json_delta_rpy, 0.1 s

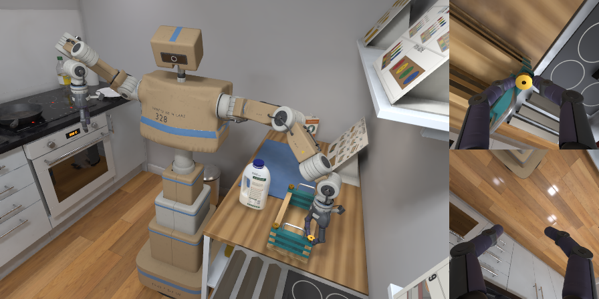R 294 -311 332, 1 0 -100, 80 61 0, 62, tips 0 -40 146, 0 39 147. L 354 680 129, 0 0 -100, 86 52 0, 22, tips 0 19 146, 0 -19 147. Base. Camera 1076 544 837, -83 -24 -50, -32 94 7

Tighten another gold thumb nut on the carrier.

{"left": {"position": {"x": -0.8, "y": 0.3, "z": -0.1}, "rotation": {"roll": 0.0, "pitch": 0.1, "yaw": -12.1}, "grip": 0.03, "thumb": {"thumb_x": 0.0, "thumb_y": -4.1, "thumb_z": -2.0}, "index": {"index_x": 0.0, "index_y": 4.3, "index_z": -2.1}}}
